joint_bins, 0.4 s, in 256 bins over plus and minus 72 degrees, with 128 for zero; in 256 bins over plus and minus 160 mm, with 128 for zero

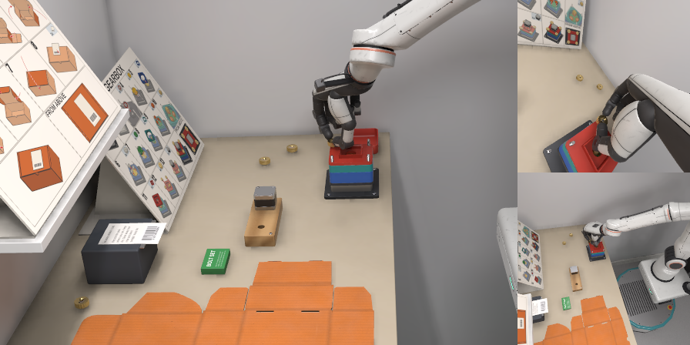R joints 25 1 126 -58 33 65, 509 -286 882, 2 -4 -100, 50 -86 5, 7, tips 24 45 154, 25 86 156, 9 62 102, -14 57 91, -30 56 82. Torso joints 405. Base. Camera 423 1433 1677, 13 -89 -44, -99 -11 -9

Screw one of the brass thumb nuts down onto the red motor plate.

125 130 126 123 139 139 0 128 130 128 128 127 128 128 128 124 128 128 124 128 129 125 128 128 128 128
